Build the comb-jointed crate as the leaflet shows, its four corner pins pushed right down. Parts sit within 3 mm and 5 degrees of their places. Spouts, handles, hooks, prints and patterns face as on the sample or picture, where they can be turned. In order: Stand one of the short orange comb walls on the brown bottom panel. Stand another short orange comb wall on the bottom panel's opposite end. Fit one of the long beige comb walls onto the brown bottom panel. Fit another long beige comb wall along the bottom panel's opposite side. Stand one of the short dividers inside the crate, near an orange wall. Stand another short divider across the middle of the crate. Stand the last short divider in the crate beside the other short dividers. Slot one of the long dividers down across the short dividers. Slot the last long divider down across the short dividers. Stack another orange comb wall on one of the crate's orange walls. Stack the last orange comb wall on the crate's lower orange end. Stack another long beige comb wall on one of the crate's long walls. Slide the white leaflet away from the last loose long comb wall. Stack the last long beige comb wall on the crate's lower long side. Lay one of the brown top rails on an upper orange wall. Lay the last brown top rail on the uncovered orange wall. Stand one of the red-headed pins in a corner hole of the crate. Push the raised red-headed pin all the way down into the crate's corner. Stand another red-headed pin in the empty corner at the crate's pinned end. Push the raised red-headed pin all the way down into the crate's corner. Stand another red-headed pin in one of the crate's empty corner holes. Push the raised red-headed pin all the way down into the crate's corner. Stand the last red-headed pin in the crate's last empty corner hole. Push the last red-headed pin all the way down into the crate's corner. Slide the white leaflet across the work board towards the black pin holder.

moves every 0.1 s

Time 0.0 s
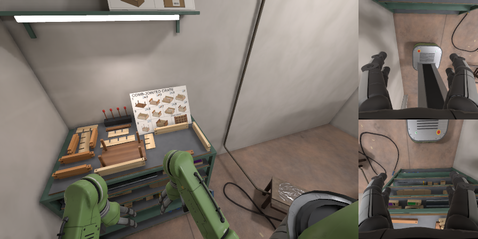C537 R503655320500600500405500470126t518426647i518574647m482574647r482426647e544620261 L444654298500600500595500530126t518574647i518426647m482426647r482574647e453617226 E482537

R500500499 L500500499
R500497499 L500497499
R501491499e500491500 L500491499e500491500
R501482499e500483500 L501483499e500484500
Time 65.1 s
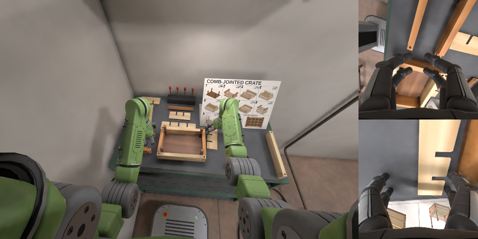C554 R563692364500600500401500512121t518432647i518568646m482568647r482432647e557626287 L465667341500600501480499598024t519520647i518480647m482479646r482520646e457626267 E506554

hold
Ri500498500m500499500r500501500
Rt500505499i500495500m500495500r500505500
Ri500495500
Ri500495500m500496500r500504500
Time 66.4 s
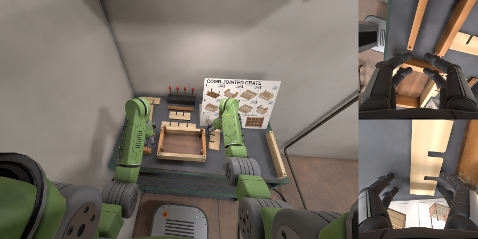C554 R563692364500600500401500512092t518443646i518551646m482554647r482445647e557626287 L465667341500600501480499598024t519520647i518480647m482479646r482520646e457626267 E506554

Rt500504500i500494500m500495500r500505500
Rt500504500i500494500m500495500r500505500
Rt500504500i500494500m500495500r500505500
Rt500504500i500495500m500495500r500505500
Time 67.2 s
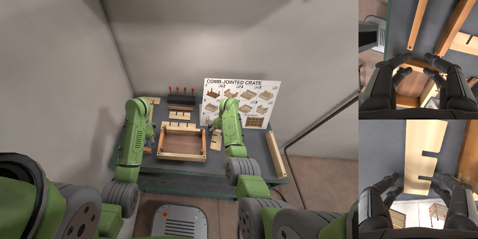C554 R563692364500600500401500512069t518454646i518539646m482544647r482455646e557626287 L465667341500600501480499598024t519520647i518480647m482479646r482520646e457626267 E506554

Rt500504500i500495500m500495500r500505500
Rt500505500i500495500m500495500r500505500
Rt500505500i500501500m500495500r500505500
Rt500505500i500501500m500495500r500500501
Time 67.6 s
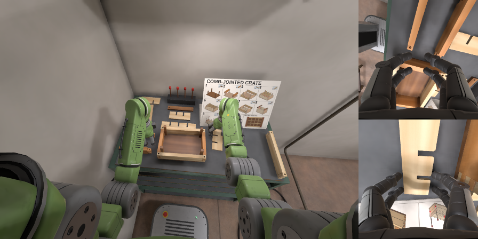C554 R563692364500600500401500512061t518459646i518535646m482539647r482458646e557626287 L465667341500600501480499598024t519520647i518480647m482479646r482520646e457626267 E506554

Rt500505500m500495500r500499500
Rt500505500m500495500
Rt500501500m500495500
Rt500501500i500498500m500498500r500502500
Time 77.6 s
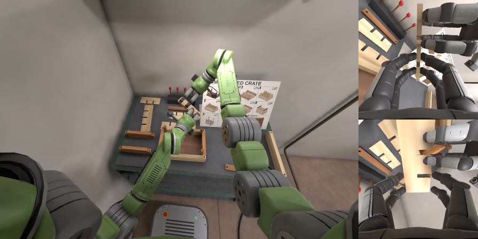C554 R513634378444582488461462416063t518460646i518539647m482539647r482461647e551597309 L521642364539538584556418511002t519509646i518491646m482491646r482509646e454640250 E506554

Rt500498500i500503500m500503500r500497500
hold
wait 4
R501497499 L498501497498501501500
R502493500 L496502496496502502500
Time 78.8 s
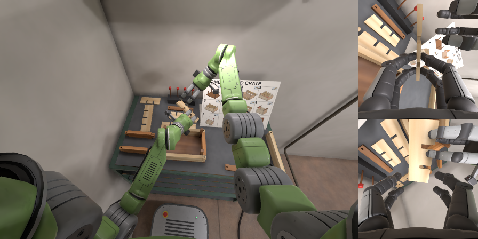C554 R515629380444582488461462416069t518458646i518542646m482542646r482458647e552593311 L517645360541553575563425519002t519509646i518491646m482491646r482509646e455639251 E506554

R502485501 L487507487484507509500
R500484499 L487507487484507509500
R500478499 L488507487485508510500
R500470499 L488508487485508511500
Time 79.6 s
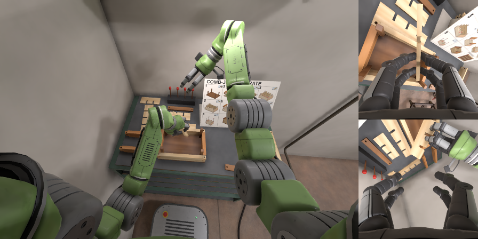C554 R515609381444582489461462416069t518458646i518542646m482542646r482458647e552580314 L506653349531588535586458529002t519509646i518491646m482491646r482509646e460632262 E506554

R500491498 L488508488486507513500
L488508487487507513500
L488509487487507513500
L489509487488507513500
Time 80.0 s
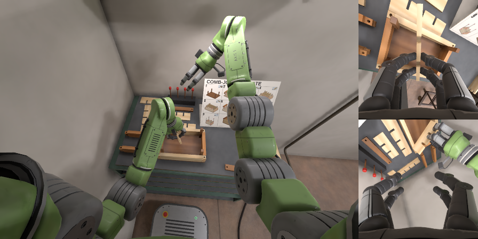C555 R515607381444582488461462416069t518458646i518542646m482542646r482458647e552578314 L500657344516598515595480526002t519509646i518491646m482491646r482509646e462626268 E506554

L490510488489506512500
L491511489491506511500
L493511492494504508500
L496511495496502505500
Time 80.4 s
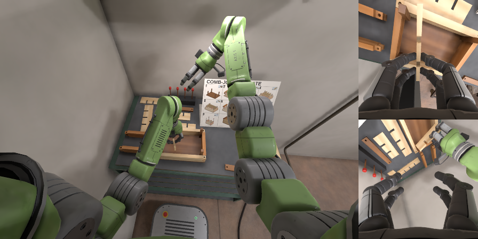C555 R515607381444582488461462416069t518458646i518542646m482542646r482458647e552578314 L496662339502600501598498519002t519509646i518491646m482491646r482509646e464621271 E506554

L498507497
hold
hold
hold
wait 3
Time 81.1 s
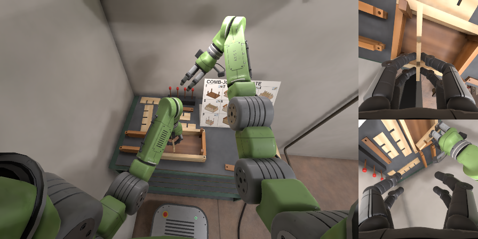C555 R515607381444582488461462416069t518458646i518542646m482542646r482458647e552578314 L496664339500600499598500519002t519509646i518491646m482491646r482509646e464621271 E506554

R500499498
hold
L500499499
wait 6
L500503499501501499500
L500507499
L500512499
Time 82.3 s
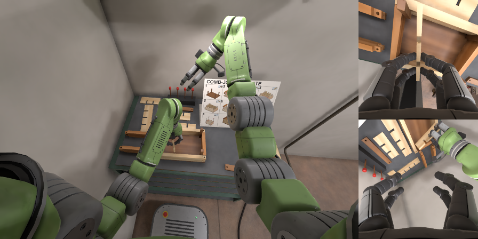C555 R515607381444582488461462416069t518458646i518542646m482542646r482458647e552578314 L496666339501600500598499518002t519509646i518491646m482491646r482509646e464622270 E506554

L500514499501501500500
L499516498500505500500
L497516498500509499500
L496515499500512499500
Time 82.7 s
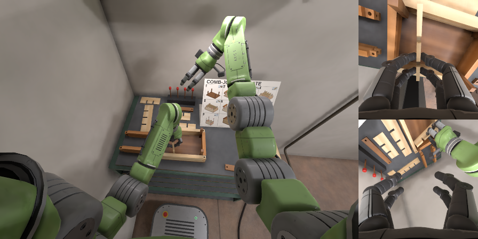C555 R515607381444582488461462416069t518458646i518542646m482542646r482458647e552578314 L495672339501600500599499511002t519509646i518491646m482491646r482509646e464625269 E506554

L496514499501513500500
L497513498501513500500
L498511498500510500500
L499507499500506500500
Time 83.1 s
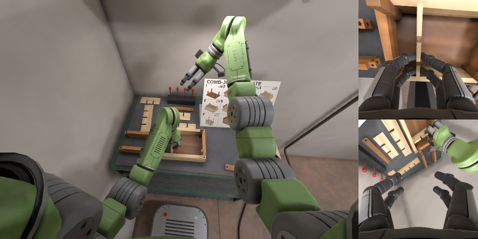C554 R515607381444582488461462416069t518458646i518542646m482542646r482458647e552578314 L494678339501600500600499494002t519509646i518491646m482491646r482509646e463627268 E506554

L500504499
L500502499
L500501499
L500501499
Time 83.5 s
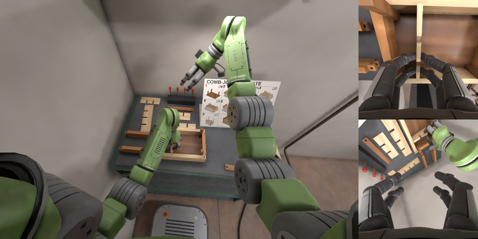C554 R515607381444582488461462416069t518458646i518542646m482542646r482458647e552578314 L494680339501600500600499491002t519509646i518491646m482491646r482509646e463628268 E506554

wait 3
Lt500492497i500511495m500512495r500488495
Lt500501500i500501500m500501500r500499500
Li500499500m500499500r500501500
Lt500501500i500499500m500499500r500501500
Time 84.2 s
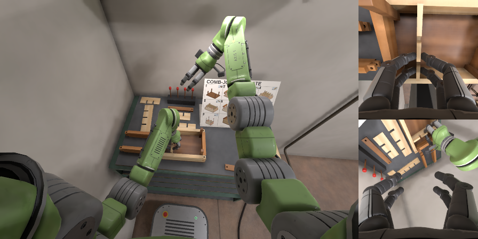C554 R515607381444582488461462416069t518458646i518542646m482542646r482458647e552578314 L494680339501600500600499491006t519511647i518489646m482489647r482511647e463628268 E506554

Lt500501500i500498500m500498500r500501500
Lt500502500i500498500m500498500r500502500
Lt500504499i500497499m500496499r500504499
Lt500503500i500498500
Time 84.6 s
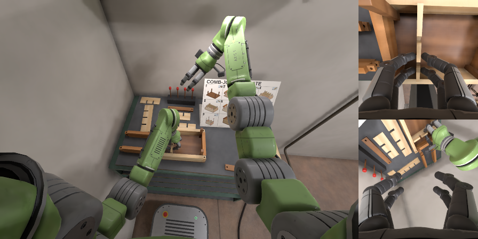C555 R515607381444582488461462416069t518458646i518542646m482542646r482458647e552578314 L494680339501600500600499491011t519514646i518487646m482486646r482514646e463628268 E506554

Li500498500
Lm500499500r500501500
hold
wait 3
R501501498500500498500 L500492499
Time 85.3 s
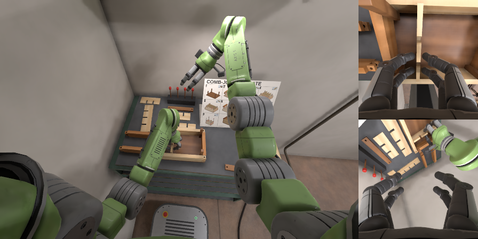C555 R515607381444582488461462416069t518458646i518542646m482542646r482458647e552578314 L494680339501600500600499492014t519515647i518485646m482485646r482515646e463628268 E506554

R503503499501500496500 L500484499
R505505501502500493500 L500472500
R508508502502501490500 L500462502
R510511503503501486500 L502454512500499501500
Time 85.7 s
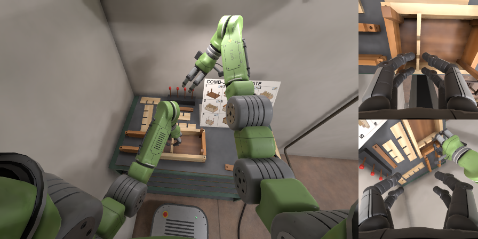C554 R519610382454588491456468416069t518458646i518542646m482542647r482458647e551577314 L494667340501600501600499492014t519515647i518485646m482485646r482515646e463623269 E506554

R511513504503501484500 L504453524500498501500
R512514505503502483500 L505455534500498501500
R513515506503502483500 L505459538500498501500
R513515505503501483500 L506464537500497500500
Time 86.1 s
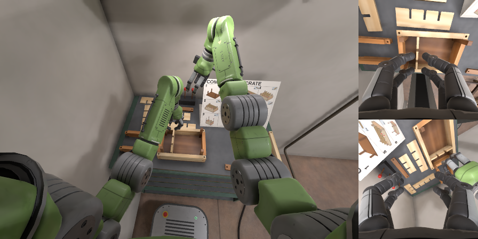C555 R524617385477597495449484416069t518458646i518542646m482542647r482458647e547576313 L496649354500600500600500495014t519515647i518485646m482485646r482515646e468611283 E506554

R512514504503501483500 L505470532500498500500
R510512503503501485500 L503478522500499501500
R508509502503501488500 L502485512
R506506500502501491500 L501492505501499500500
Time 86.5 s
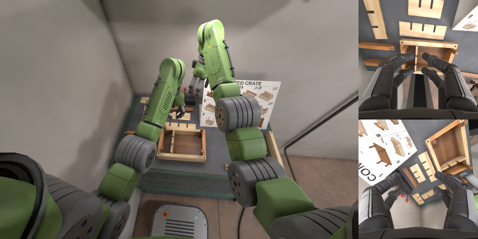C555 R529622387496600499446497416069t518458646i518542646m482542647r482458647e543578312 L498640363499600499600501497014t519515647i518485646m482485646r482515646e472601294 E506554

R504504499501501494500
L500499499
hold
hold
hold
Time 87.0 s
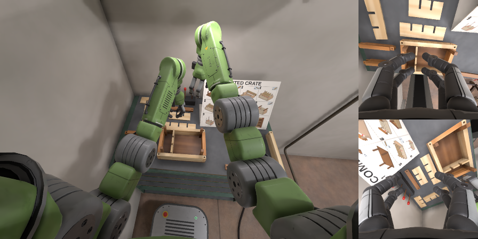C555 R530623387500600500445500417069t518458646i518542646m482542647r482458647e542578313 L498640364500600500600500497014t519515647i518485646m482485646r482515646e472601294 E506554

B499501496
B499503484
B499507468
B499510452
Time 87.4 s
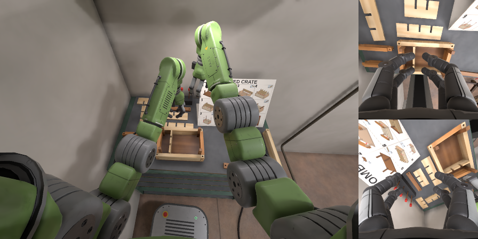C555 R530623387500600500445500417069t518458646i518542646m482542647r482458647e542578313 L498640363500600500600500497014t519515647i518485646m482485646r482515646e472601294 E506554

B499513440
B499514433
B499515429
B498514432
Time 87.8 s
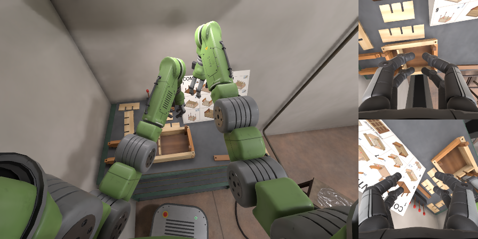C555 R530623387500600499445500417069t518458646i518542646m482542647r482458647e543578311 L498640364500600500600500497014t519515647i518485646m482485646r482515646e473601295 E506554

B498513440
B499510451
B500507465
B500503482
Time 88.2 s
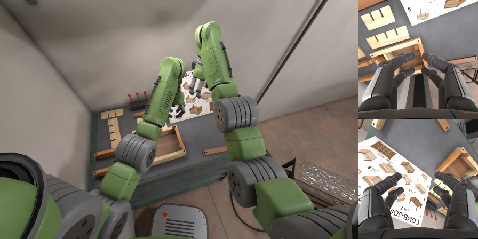C554 R530623387500600500445500417069t518458646i518542646m482542647r482458647e542578313 L498640364499600500600501497014t519515647i518485646m482485646r482515646e472601295 E506554

B499502490
B498503482
B496507465
B495510449
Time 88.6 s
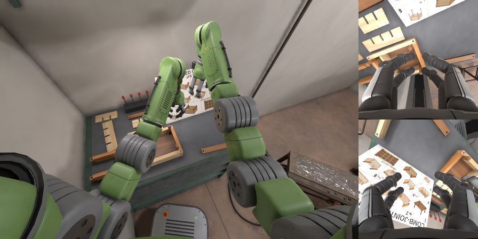C555 R530623387500600499445499417069t518458646i518542646m482542647r482458647e542578312 L498640363500600500600500497014t519515647i518485646m482485646r482515646e472601294 E506554

B494512438
B493513432
B493513430
B493512433
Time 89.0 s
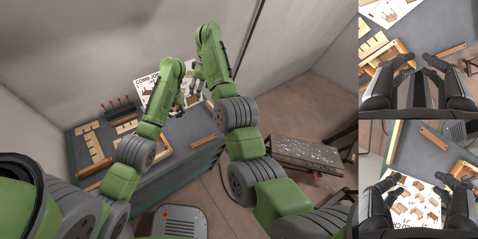C555 R530623387500600500445500417069t518458646i518542646m482542647r482458647e542578313 L498640364500600500600500497014t519515647i518485646m482485646r482515646e472601294 E506554

B494511440
B495509452
B497506467
B499503484
